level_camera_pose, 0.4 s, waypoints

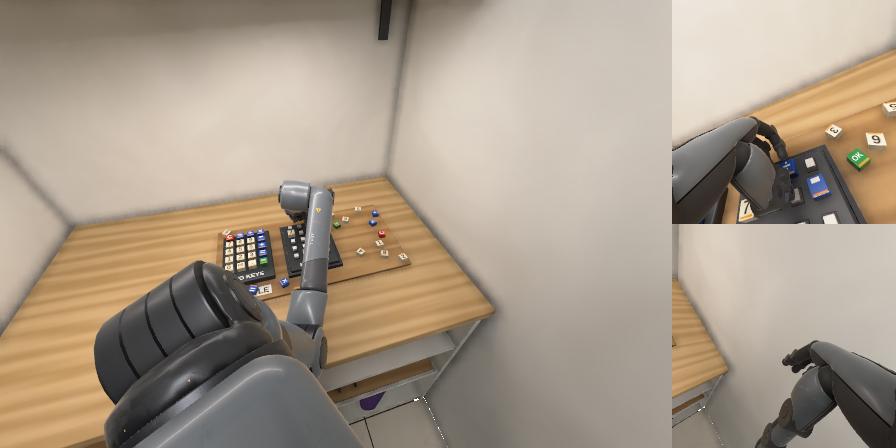R 340 198 133, 0 100 1, 77 0 64, 96, tips 17 -13 122, 29 106 123, 6 107 125, -18 107 121. L -96 561 635, 20 98 6, 45 -3 -89, 2, tips 18 -35 107, 25 -62 109, 6 -44 75, -13 -40 66. Base. Head 50 42. Camera 607, 0 67 75, 100 0 0
R585549283500600501577500564096t500500500i500500500m500500500r500500500 L476640409520598506545497411002t500500500i500500500m500500500r500500500 B500500500 E500500

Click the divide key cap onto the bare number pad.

R585550284500600500577500564096 L476643409520598506545496411000t503481491i499521488m500500495r500500495
